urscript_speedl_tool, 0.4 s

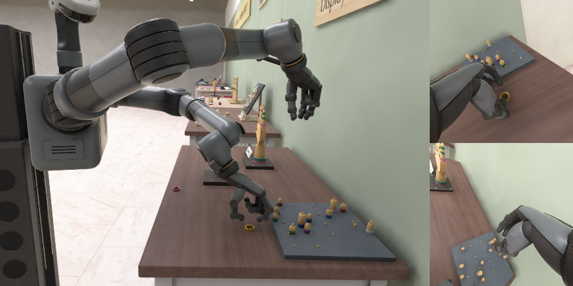R 236 114 854, 0 100 1, 81 0 59, 22, tips 17 27 123, 25 66 125, 6 66 124, -13 40 67. L 105 392 758, 1 98 -21, -100 0 -1, 18, tips 17 -23 107, 26 -70 109, 6 -44 75, -13 -41 66. Base. Camera 1156, 1 23 97, 100 -3 0

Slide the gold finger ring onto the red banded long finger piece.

speedl(in_tool([0.000, 0.000, 0.000, 0.00, 0.00, 0.00]), a=5) # right
rq_move(196) # right
set_thumb([0.000, 0.000, 0.000]) # right
set_index([0.000, 0.000, 0.000]) # right
set_middle([0.000, 0.000, 0.000]) # right
set_ring([0.000, 0.000, 0.000]) # right
speedl(in_tool([-0.013, 0.002, 0.049, 0.00, -0.02, 0.00]), a=5) # left
rq_move(220) # left
set_thumb([0.000, -0.010, 0.000]) # left
set_index([0.001, 0.010, 0.000]) # left
set_middle([0.000, 0.000, 0.000]) # left
set_ring([0.000, 0.000, 0.000]) # left
set_base([0.000, 0.000, 0.000])
